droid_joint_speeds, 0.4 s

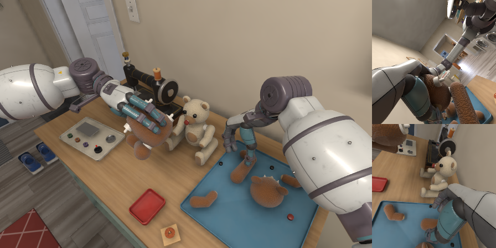R joints 122 19 -73 77 94 -84 -6, 799 72 136, -24 -18 -95, 36 89 -26, 63, tips 21 16 153, 30 100 154, 6 100 155. L joints -23 100 63 109 -6 57 80, 634 265 268, 25 -67 -70, 16 74 -65, 81, tips 15 -9 153, 31 -110 155, 6 -111 154. Torso joints 269. Base. Camera 385 -106 678, 53 50 -69, 65 -76 -6

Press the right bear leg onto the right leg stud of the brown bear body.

[-0.07, 0.00, -0.01, 0.06, -0.02, 0.08, -0.67, 0.47, 0.000, 0.000, 0.000, 0.000, 0.000, 0.000, 0.000, 0.000, 0.000, 0.06, 0.23, 0.09, -0.28, -0.14, 0.77, -0.44, 0.44, 0.000, 0.000, 0.000, 0.000, 0.000, 0.000, 0.000, 0.000, 0.000, 0.001, 0.000, 0.000, 0.000]
